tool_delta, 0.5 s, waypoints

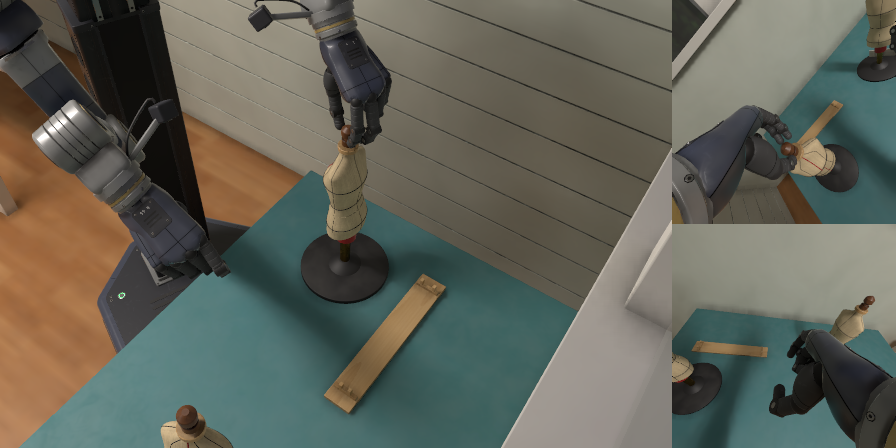R -163 717 550, 34 91 24, 58 0 -82, 30, tips 16 16 107, 16 78 108, 6 44 74, -10 40 66, -22 40 59. L 23 649 727, -1 100 -1, -57 0 82, 26, tips 15 -26 124, 24 -67 125, 6 -67 125, -10 -41 65, -22 -39 60. Base. Camera 989, 1 77 64, 100 -1 0

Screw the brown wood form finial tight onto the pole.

R499500500500500500501t499500500i500500500m500500500r500500500l501500499 L500500500501498424501t500500500i500500500m500500500r500500500l501500500 B500500500
